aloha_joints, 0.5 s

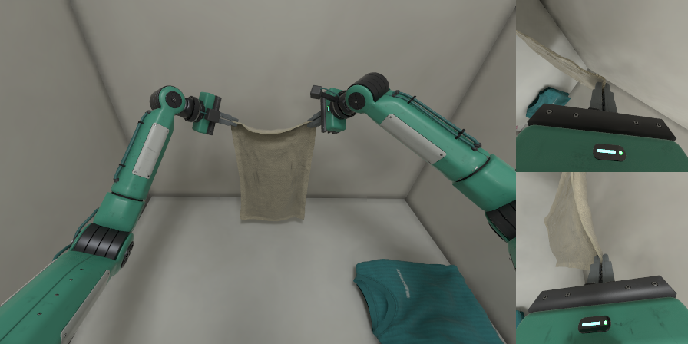R joints 78 38 -60 89 66 -65 -52, 786 -170 1357, 65 37 -66, 72 -1 70, 3. L joints 59 14 -22 78 64 -75 76, 801 77 1355, 48 -73 -48, 44 -28 86, 3. Torso joints 861. Base. Head 0 38. Camera 145 -1 1664, 79 0 -62, 0 -100 0
[1.037, 0.236, -0.381, 1.357, 1.112, -1.306, 1.323, 0.03, 1.366, 0.664, -1.053, 1.552, 1.147, -1.134, -0.900, 0.03, 0.861, 0.000, 0.000, 0.000, -0.001, 0.659]

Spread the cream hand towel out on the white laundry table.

[1.005, 0.132, -0.234, 1.358, 0.984, -1.408, 1.266, 0.00, 1.366, 0.664, -1.053, 1.551, 1.148, -1.135, -0.902, 0.00, 0.860, 0.000, 0.000, 0.000, -0.001, 0.661]
